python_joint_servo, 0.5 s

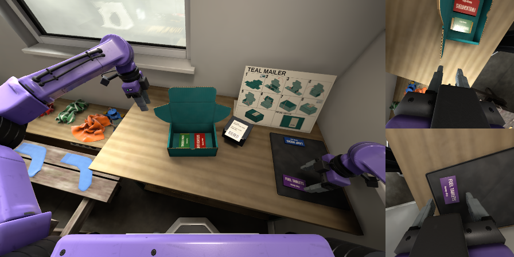R joints 101 118 72 127 -60 -98 -32, 308 -450 82, 5 17 -98, 95 -31 0, 77. L joints 109 42 80 84 -35 -110 -13, 559 195 239, -1 -13 -99, -100 0 1, 33. Torso joints 726. Base. Head 0 52. Camera 125 0 635, 62 0 -79, 0 -100 0
right.servo_j([1.759, 2.057, 1.263, 2.220, -1.045, -1.717, -0.567])
right.gripper.move(0.077)
left.servo_j([1.901, 0.737, 1.400, 1.468, -0.610, -1.921, -0.223])
left.gripper.move(0.033)
torso.move(0.726)
base.move(0.000, 0.000, 0.000)
head.move(-0.001, 0.908)

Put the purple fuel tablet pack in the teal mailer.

right.servo_j([1.754, 2.004, 1.078, 2.180, -1.231, -1.501, -0.639])
right.gripper.move(0.074)
left.servo_j([1.902, 0.739, 1.401, 1.471, -0.610, -1.920, -0.223])
